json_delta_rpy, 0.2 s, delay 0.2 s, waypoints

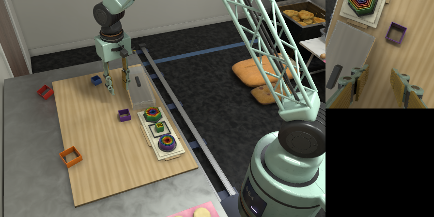R 493 -576 98, -1 2 -100, 98 20 0, 52. Base. Camera 683 443 925, -27 -68 -68, -93 35 1

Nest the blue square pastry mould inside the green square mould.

{"arm": {"position": {"x": 40.7, "y": -94.2, "z": -0.8}, "rotation": {"roll": -1.0, "pitch": -0.6, "yaw": 0.4}}, "base": {"forward": 0.0, "left": 0.4, "turn_left": 0.0}}
